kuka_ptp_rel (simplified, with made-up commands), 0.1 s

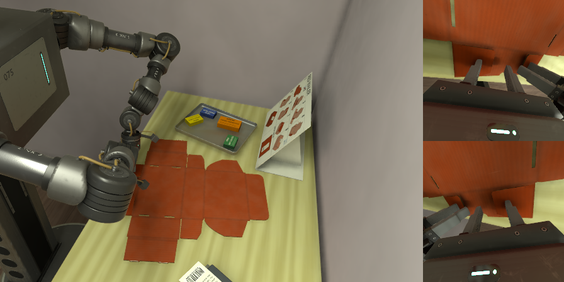R joints 78 6 -118 111 -44 -23 -1, 343 26 32, -4 34 -94, 10 -93 -35, 50. L joints 74 33 -118 126 -43 -32 -6, 332 125 32, 4 -35 -94, 10 -93 35, 50. Torso joints 781. Base. Camera 661 -691 917, -4 77 -64, 99 12 8

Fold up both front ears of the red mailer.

R: PTP_REL {A1 1.89, A2 -1.72, A3 0.04, A4 1.48, A5 -3.45, A6 -0.38, A7 4.29}
L: PTP_REL {A1 2.37, A2 -2.72, A3 -1.04, A4 2.28, A5 -4.46, A6 -2.17, A7 7.20}
L: GRIP(50.2)
